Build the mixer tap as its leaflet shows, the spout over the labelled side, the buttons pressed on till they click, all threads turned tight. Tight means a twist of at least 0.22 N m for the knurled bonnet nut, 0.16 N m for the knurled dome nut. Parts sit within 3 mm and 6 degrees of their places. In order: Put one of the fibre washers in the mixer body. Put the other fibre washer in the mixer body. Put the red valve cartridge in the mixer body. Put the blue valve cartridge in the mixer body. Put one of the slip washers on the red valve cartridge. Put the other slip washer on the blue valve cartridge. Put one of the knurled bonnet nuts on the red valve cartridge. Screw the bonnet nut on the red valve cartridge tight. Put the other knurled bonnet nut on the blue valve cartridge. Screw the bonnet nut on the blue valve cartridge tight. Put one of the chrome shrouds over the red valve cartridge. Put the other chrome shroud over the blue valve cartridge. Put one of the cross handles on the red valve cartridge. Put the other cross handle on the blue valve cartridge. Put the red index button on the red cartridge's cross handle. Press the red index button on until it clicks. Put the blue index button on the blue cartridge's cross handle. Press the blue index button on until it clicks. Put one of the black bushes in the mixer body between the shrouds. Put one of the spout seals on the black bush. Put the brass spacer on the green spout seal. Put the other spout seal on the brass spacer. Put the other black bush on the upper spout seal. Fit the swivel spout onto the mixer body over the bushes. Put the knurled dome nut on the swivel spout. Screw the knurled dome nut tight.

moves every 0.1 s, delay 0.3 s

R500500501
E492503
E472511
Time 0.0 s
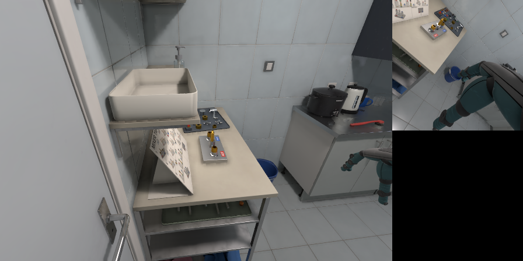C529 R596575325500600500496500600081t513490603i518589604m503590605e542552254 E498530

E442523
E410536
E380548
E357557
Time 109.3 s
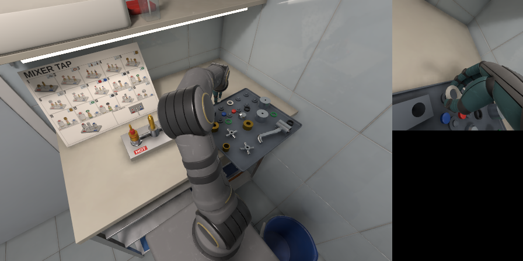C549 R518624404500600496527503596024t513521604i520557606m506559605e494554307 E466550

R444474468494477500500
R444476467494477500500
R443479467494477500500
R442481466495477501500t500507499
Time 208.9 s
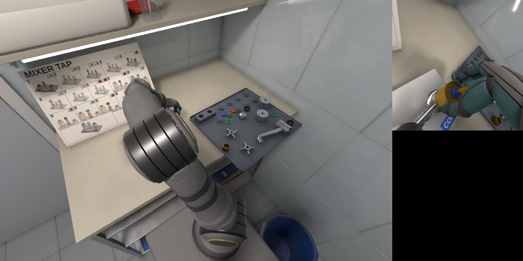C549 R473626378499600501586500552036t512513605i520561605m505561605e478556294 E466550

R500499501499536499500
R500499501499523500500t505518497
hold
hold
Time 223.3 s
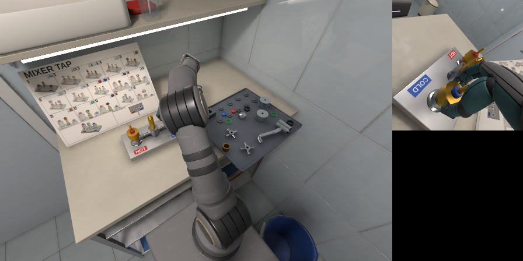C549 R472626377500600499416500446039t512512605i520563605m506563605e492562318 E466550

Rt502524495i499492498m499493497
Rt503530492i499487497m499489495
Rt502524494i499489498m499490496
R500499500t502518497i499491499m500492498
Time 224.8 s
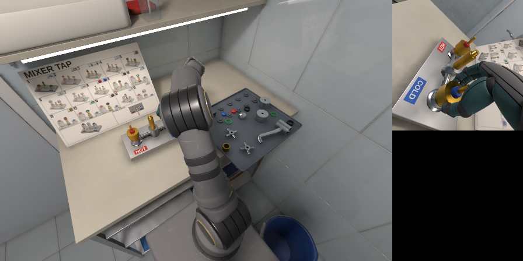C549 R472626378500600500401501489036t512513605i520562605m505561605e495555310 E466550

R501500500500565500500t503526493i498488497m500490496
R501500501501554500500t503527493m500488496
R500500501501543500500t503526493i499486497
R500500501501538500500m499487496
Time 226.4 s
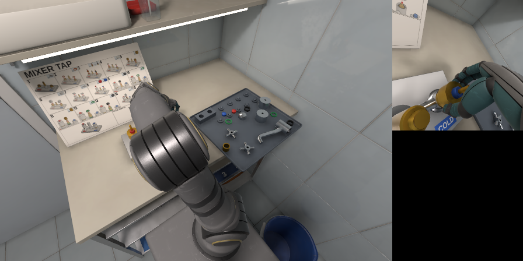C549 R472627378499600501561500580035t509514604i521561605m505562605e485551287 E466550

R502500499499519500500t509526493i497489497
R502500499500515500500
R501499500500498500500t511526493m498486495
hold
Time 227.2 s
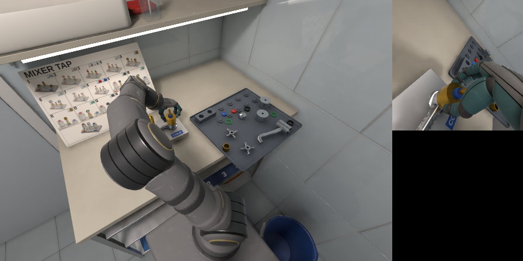C550 R475629376500600501583500556035t511514604i520560605m505562605e480560288 E466550

Rt503508499i499496499m500496499
Rt499500500i500501500m500501500
Rt500499500i500501500m500501500
Rt500498500i500502500m500502500
R500500500500501500500t500498500i500502500m500502500
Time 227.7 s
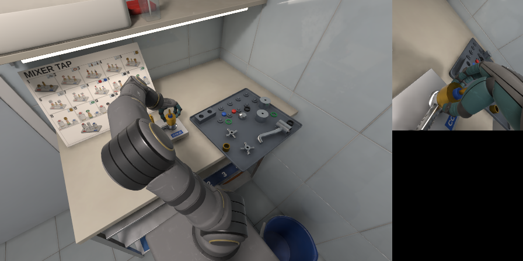C550 R475629376500600500582500557036t511514604i520561605m505563605e480560288 E466550

Rt500495500i500505500m500505500
Rt501491500i500511500m500510500
Rt501491500i500512500m500510500
Rt501494500
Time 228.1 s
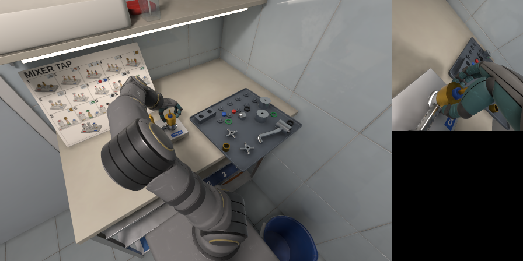C549 R472627378500600500583500555042t511510604i520564605m505566605e476557290 E466550

Rt501498500
hold
hold
hold
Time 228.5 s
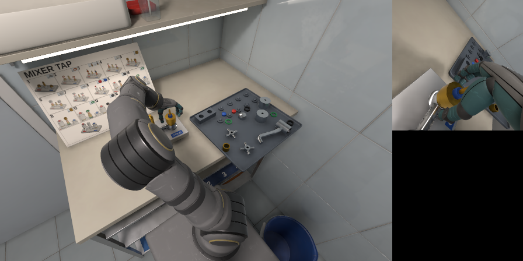C549 R472627378500600500583500555061t512502604i520576605m505576605e476557290 E466550

R501500501500499500500
R501500501500493500500
R501500501499484500500
R501499501499466500500
R501499500500448500500
R500500500500437500500
R500501499500435500500
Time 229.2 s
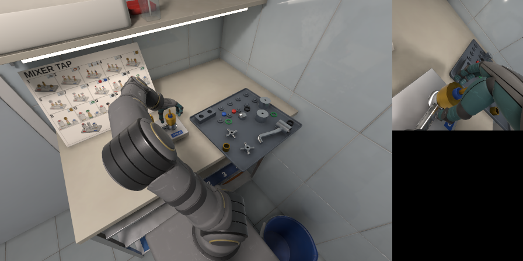C549 R472627378500600500577500564061t512502604i520576605m505576605e480554288 E466550

R499501500500444500500
R500499500500455500500
R500494501501472500500
R501488501500486500500
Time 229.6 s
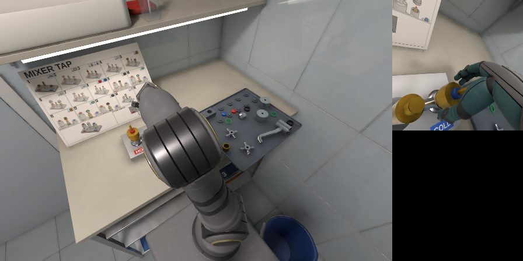C549 R472627378500600499520501598061t512502604i520576605m505576605e501546287 E466550

R506482503496496499500
R514477504491501497500
R527476506487503496500
R539478508487505496500
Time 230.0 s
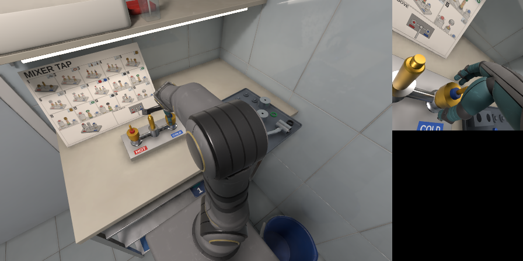C549 R472625378501600500488500599061t512502604i520576605m505576605e509545288 E466550

R552482509490506498500
R560487510494506500500
R566491510498506501500
R568496510500507502500
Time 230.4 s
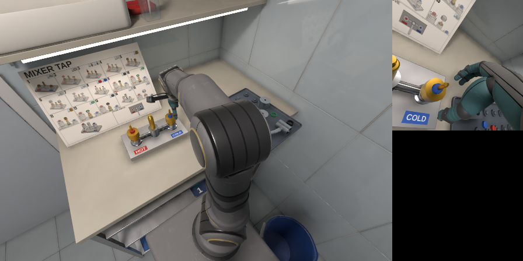C549 R482617380504599487492513599061t512502604i520576605m505576605e508545289 E466550

R568499510501507502500
R568501511502507502500
R568503511503506501500
R568504511504506501500
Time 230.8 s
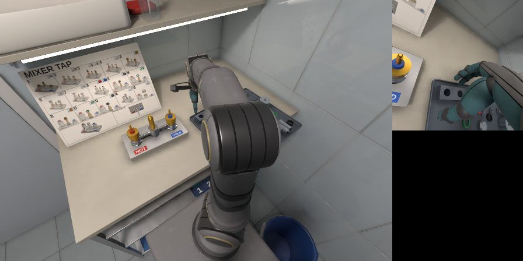C549 R503614382502599484499516599061t512502604i520576605m505576605e512545289 E466550

R568506510505506500500
R568508510505507500500
R567510510505507500500
R567512510505507499500
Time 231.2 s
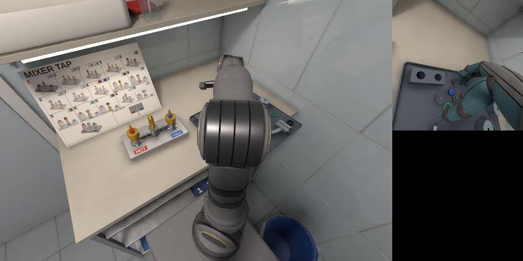C549 R525615386498599487506513599061t512502604i520576605m505576605e508546293 E466550

R566514510505506499500
R565516510505506498500
R559517508505506498500
R551518507504506498500e514515529
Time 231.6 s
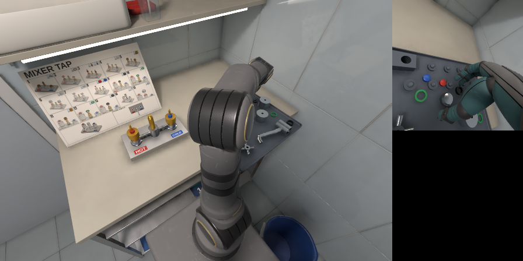C549 R547618389498600493513508599061t512502604i520576605m505576605e508549304 E466550

R540519505504505498500e512513523
R529519504503504499500
R517518502
R508515501
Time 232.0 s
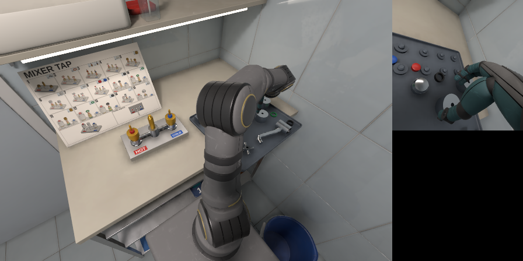C549 R566624392499600498520503598061t512502604i520576605m505576605e513554314 E466550

R503510501
hold
hold
R499500500
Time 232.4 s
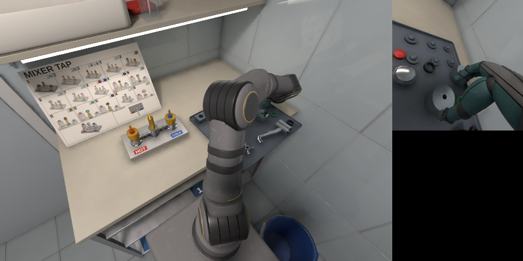C549 R572630392500600500522500597061t512502604i520576605m505576605e515556317 E466550

R499500500
hold
R499501500
R498504500
R498508500501500499500
R498513500
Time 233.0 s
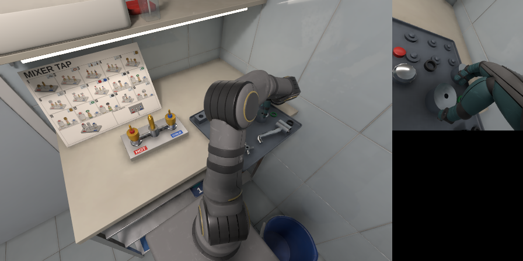C549 R572631392500600500522500597061t512502604i520576605m505576605e515556317 E466550

R499516500
R499515501
R500511500
hold
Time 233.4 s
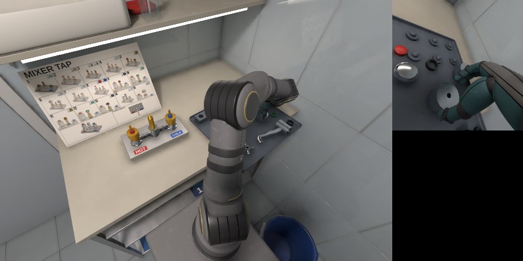C549 R572634392500600501522499597061t512502604i520576605m505576605e515557318 E466550

R500502500
hold
hold
hold
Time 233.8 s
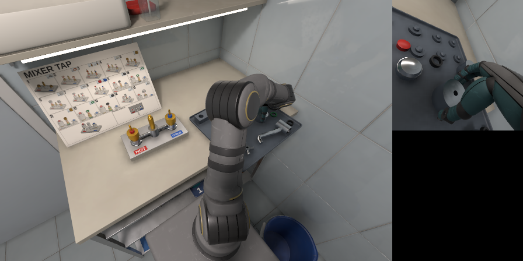C549 R572637392501600501522499597061t512502604i520576605m505576605e516557318 E466550

Rt500505500i500494500m500495500
hold
Rt500505500i500494500m500495500
Rt500505500i500495500m500495500
Rt500505500i500494500m500495500
Rm500495500
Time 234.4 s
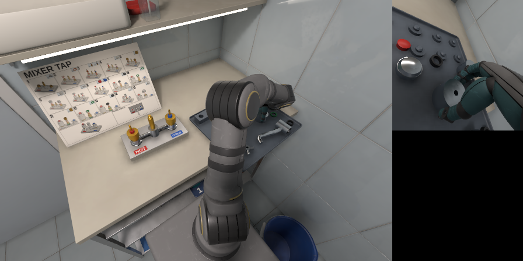C549 R572637392501600501522499597053t512506604i520571605m505572605e516557319 E466550

Rt500501500i499500500m500499500
Rt501506500i499498500m500498499
Rt501512499i499496500m500496499
Rt501515498i499493499m500494498
R499497500m500494499
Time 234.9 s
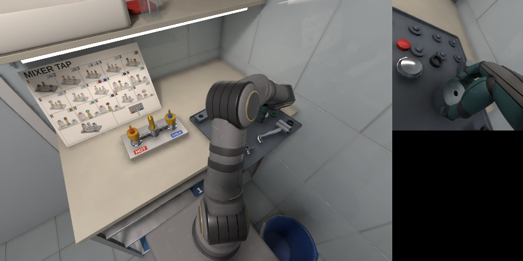C549 R572637392501600501522499597047t512508605i520568605m505568605e516557319 E466550

R497492500500499500500t500514498i500492499m500492498
R492485498500497500500m500492499
R485478496499494500500
R474473493499491500500
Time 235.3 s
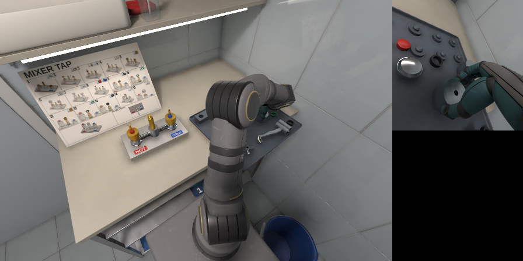C549 R571637392501600501522499597045t513510604i520567605m505568605e516557318 E466550

R462469490500488500500
R451467487500487500500
R444468485500485500500
R440470484499485501500
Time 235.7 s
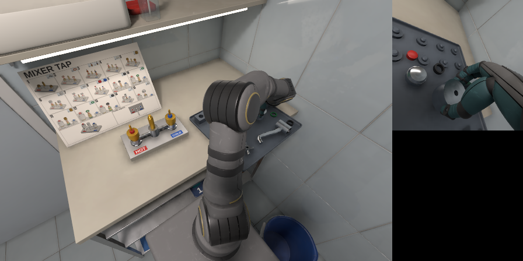C549 R564629391501600500514500599045t512510604i521567605m506568605e513553311 E466550

R438473484499485501500
R437474484499485501500
R436476483500485500500
R436477483500485500500
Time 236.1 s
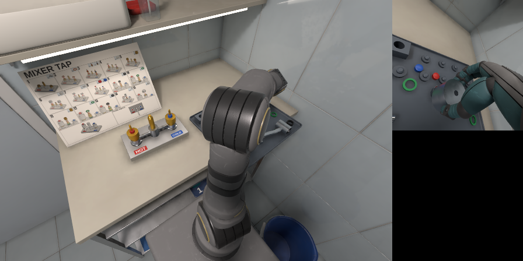C549 R545619386500600500497500600045t512510604i521567605m506568605e513546294 E466550

R435478483500485500500
R435479483499485500500
R434481483499485500500
R434482483499485500500
